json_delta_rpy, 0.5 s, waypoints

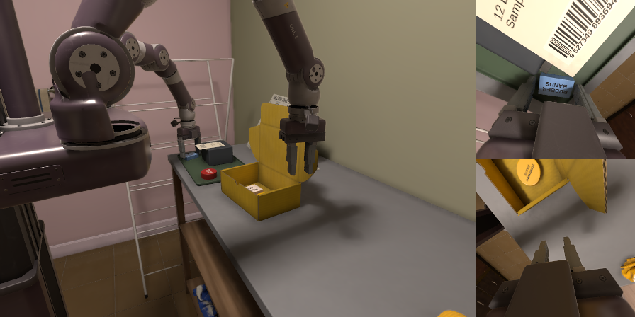R 474 -203 1022, -1 0 -100, 94 -35 -1, 32. L 456 503 880, -1 -1 -100, -96 -26 1, 78. Base. Camera 25 -677 1272, 47 82 -33, 86 -51 -3

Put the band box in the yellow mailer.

{"right": {"position": {"x": -0.2, "y": -0.2, "z": 0.0}}, "left": {"position": {"x": 0.0, "y": -0.5, "z": -6.4}, "rotation": {"roll": 0.2, "pitch": -0.2, "yaw": 0.0}, "grip": 0.80}}
